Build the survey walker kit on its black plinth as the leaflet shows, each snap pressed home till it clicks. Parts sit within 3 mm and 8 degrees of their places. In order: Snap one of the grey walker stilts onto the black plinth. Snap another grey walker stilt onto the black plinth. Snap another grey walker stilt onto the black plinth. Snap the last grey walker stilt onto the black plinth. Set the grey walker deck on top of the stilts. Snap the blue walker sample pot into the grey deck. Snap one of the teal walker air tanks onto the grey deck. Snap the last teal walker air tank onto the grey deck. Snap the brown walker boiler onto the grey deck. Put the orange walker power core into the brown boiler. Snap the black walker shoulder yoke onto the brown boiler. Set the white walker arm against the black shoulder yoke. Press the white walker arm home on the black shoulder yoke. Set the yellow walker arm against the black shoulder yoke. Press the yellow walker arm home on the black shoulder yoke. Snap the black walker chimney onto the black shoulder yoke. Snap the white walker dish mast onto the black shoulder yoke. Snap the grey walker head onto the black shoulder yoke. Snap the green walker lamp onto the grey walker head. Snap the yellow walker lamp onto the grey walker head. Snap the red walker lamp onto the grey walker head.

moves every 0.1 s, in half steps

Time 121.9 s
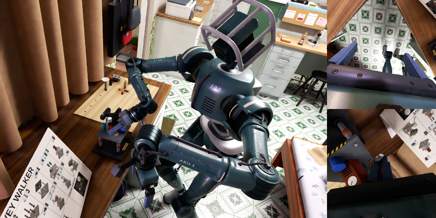C538 R469693437429567480478452415007e486652519 L509663352500600500462500592110e582620339

R500500500500500500513
hold
hold
hold
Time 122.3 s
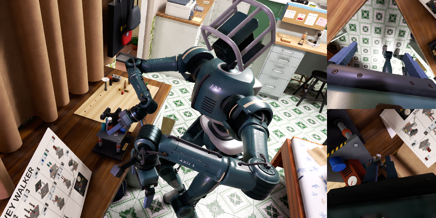C538 R469693437429567480478452415020e486652519 L509663352500600500462500592110e582620339

R502498501501502498500
R509486505501512493500
R515472510501524486500e498484470
R517462514504542475500e498480455
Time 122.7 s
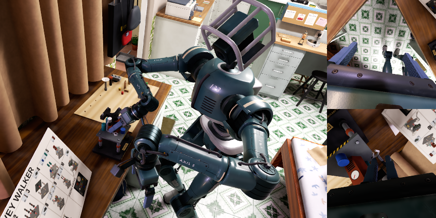C538 R472688439434575494458457420020e486650514 L509663352500600500462500592110e582620339

R513456513504556467500e497460443
R511452509499564460500e495434449
R511450506495564462500e496414461
R512448504489566463500e499410476 Le500502500
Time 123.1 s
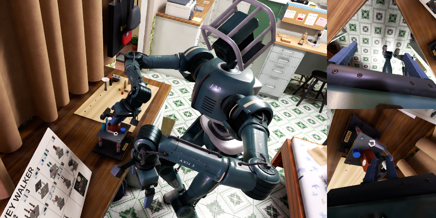C538 R474678440456588515421470447020e485638506 L509663351500600500462500592110e582620339

R511450506486566463511e502416494
R501460508480566464500e503426513
R488474511477564468500e501448527
R477496512474562474500e497488536
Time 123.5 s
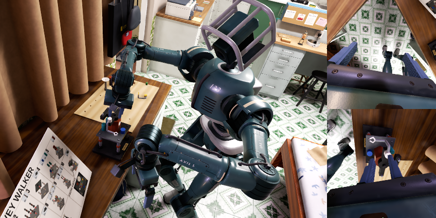C538 R473671442487598515401487496031e486623508 L509663352500600500462500592110e582620339

R472514513474558479500e493520543
R476520511477546484500e493528541
R482516509483532489500e496518530
R491508505491516495500e499508517
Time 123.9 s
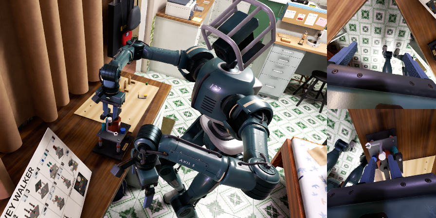C538 R468675444500600502404500528031e485626516 L509663352500600500462500592110e582620339

Re499506504
hold
hold
hold
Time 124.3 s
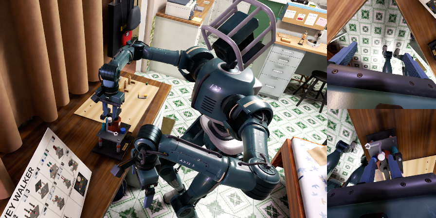C538 R468675444500600501404500528031e485627517 L509663352500600500462500592110e582620339

hold
R498516499504500501500
R498530499507498503500
R498532499506498502500
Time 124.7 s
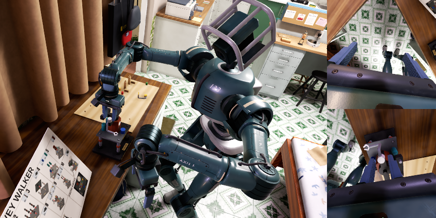C538 R468679444499600505404498527031e485628515 L509663351500600500462500592110e582620339

R500524500
R500512500
R500504500
hold
R500500500500500500470
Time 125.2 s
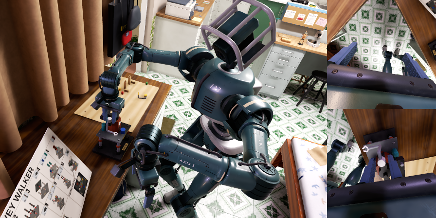C538 R468681444499600505404498527031e484630515 L509663351500600500462500592110e582620339

hold
hold
hold
hold
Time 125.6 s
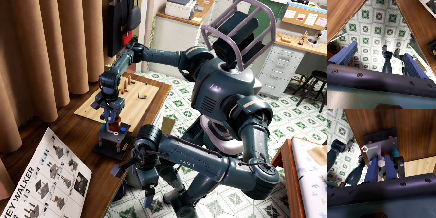C538 R468681444499600505404498527017e484630515 L509663352500600500462500592110e582620339

hold
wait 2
R500502500493502499500
R500504500486504499500
R500512500
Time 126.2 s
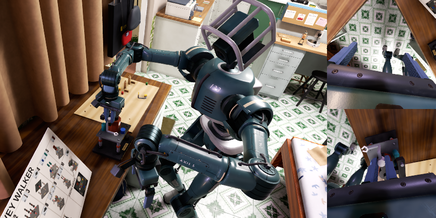C538 R468681444499600498404500529017e484631517 L509663352500600500462500592110e582620339

R500520500
R500524500
R500526500
R500518500
R500508500
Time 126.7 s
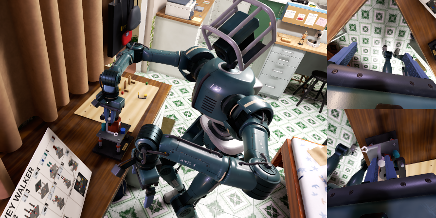C538 R468682444499600498404500529017e484632518 L509663352499600500462500592110e582620339

R500500500
R500492500
R500490500
hold
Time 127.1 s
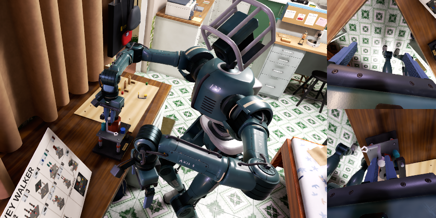C538 R468681444500600498404500529017e484631518 L509663351500600500462500592110e582620339

hold
R500498500500500500500
hold
R500502500
R500506500500500500510
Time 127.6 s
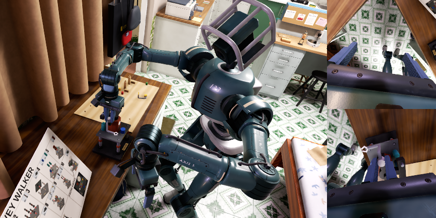C538 R468681444500600498404500529017e484631518 L509663352500600500462500592110e582620339

R500506500500500500507
hold
hold
hold
hold
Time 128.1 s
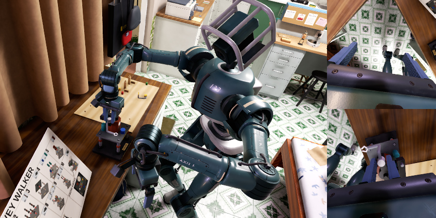C538 R468681444500600498404500529024e484632518 L509663352500600500462500592110e582620339

R502476504e500482500
R504454514499500502500e502472517
R512458543493504505500
R518476576489506507495
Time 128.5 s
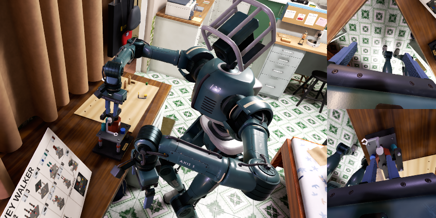C538 R470674450497600495405499531023e485628524 L509663351500600500462500592110e582620339

R524492594487508507500
R528504599487508507500
R526510598487508507500
R525514600488508508500
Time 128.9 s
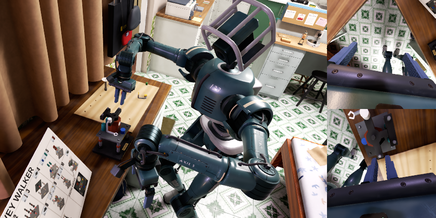C538 R475675471490598485407496536019e491631550 L509663351500600500462500592110e582620339

R525524597488508508500e566512615
R524536594488508508500e577512608
R524540591488508508500
R524542591488508508500
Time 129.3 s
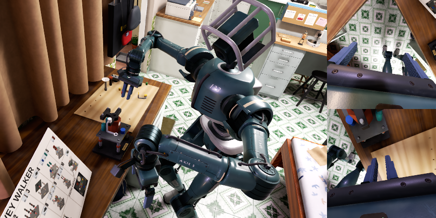C538 R480682492482596477410494542019e508634574 L509663352500600500462500592110e582620339

R524540591491508508500
R524540591491508508500
R522540590488508508500
R524542591490508510500
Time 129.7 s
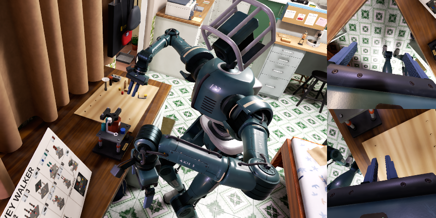C538 R486691512475592470413492548019e534633591 L509663352500600500462500592110e582620339

R524540591490508510500e633482533
R522540590490508510500
R521540592490508510500
R521540592490508510500
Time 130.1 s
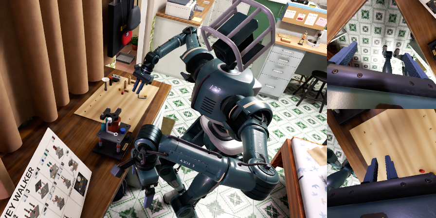C538 R491701534465586464417489555019e567626596 L509663352500600500462500592110e582621339

R521540592490508510500e595482494
R521538592491506511500e583496490
R521538594490506512500e575506486
R521540592491508511500e571524485
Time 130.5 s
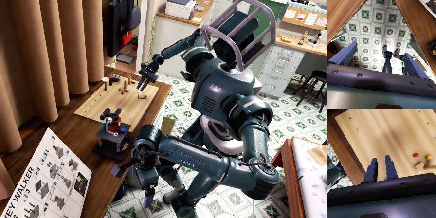C538 R496708552457581460421487560019e580626594 L509663352500600500462500592110e582620339

R519546585492508509500e561550485
R517548568494504508500
R510548542496502505500
R505542517
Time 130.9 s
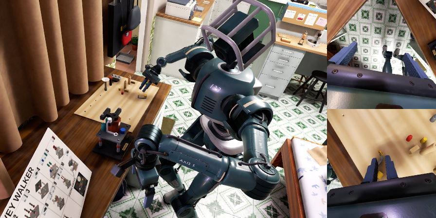C538 R499720564452577458424486563019e589638591 L509663352500600500462500592110e582620339

R501526506502500501500
hold
hold
R500500500
R498504499
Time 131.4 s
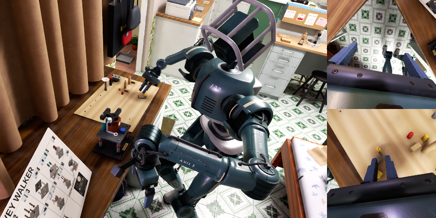C538 R499721564451577459424485563019e589639591 L509663352500600500462500592110e582620339

R489518488
R478534480497502500500
R476536478
R483528483
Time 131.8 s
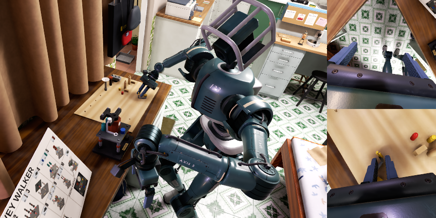C538 R495727560451576458424486564019e583642593 L509663352500600500462500592110e582620339

R492516491
hold
hold
R500498500500500500481
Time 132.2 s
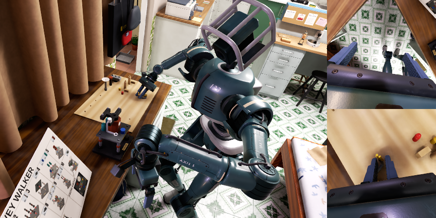C538 R494729559451576458424486564019e581643593 L509663352500600500462500592110e582620339

hold
R500500500
hold
hold
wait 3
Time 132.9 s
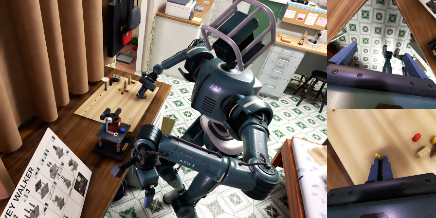C538 R494729559451576458424486564007e581642593 L509663352500600500462500592110e582620339

R501474498501498498500
R502446491501494496500
R502434463504474485500
R501434432509452473500
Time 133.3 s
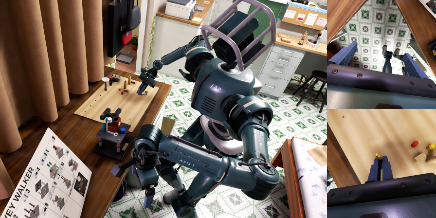C538 R494719556458579456419489557007e579636594 L509663352500600500462500592110e582620339

R502444414516438464500
R503452407521430461500
R504456406527428463500
R502454409530426465500
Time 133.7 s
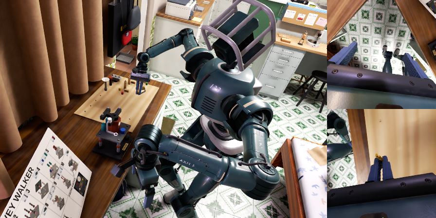C538 R495708537504591460401509511007e553631596 L509663352500600500462500592110e582620339

R499454415534428471500
R495450417537428476500
R492450421541428481500e332514408
R490450423544428484500e341502382
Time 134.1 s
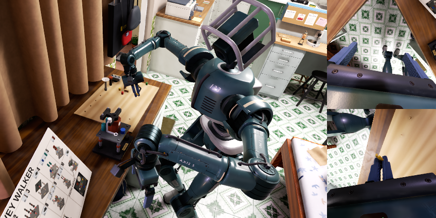C538 R494697519534594496412531464007e517636582 L509663352500600500462500592110e582620339

R486448422546428491500e356488360
R486450419545428495500e380464346 Le500502500
R481448418546426501500e405428331
R477446417543428507500e437406323
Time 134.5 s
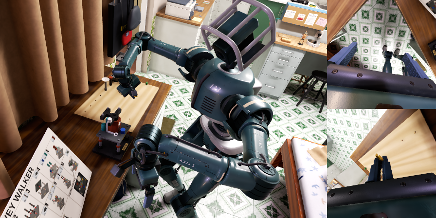C538 R490686502527585546441552438007e491627549 L509663352500600500462500592110e582621339

R474446415541426513500e470392317
R472448411542426518500e503390315
R470462409538428523500e532402317
R472484411534432525500e553422329
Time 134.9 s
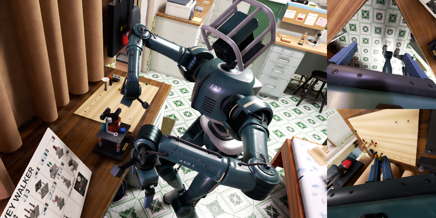C538 R484675483484566573470567432007e490605510 L509663351500600500462500592110e582620339

R479528437523450519500e544470369
R488568464511472512500e518522420
R494574485502488504500e498542458
R499556494
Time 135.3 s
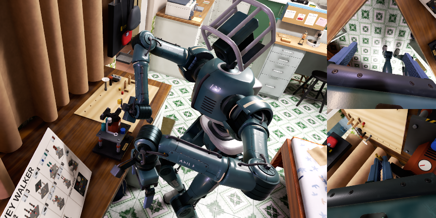C538 R480685474459554573479573435007e496606489 L509663352500600500462500592110e582621339

R503530500
R502510501
hold
hold
R500502500
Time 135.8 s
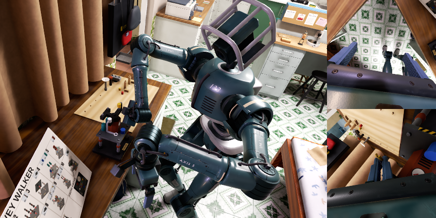C538 R480689473459555573480572434007e495608488 L509663352500600500462500593110e582620339

R500504497502502501500
R500506497
R500508500
R499512502
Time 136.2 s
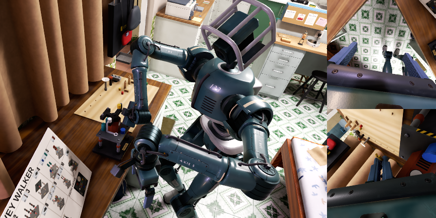C538 R480690473459554574479573435007e495609487 L509663351500600500462500592110e582620339

R500512500
R500508500
hold
hold
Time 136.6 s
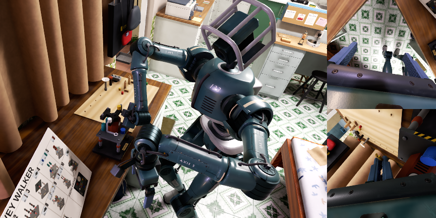C538 R480692473459554574478573435007e495611487 L509663351500600500462500592110e582620339

R500502500500500500513
hold
R500500500
hold
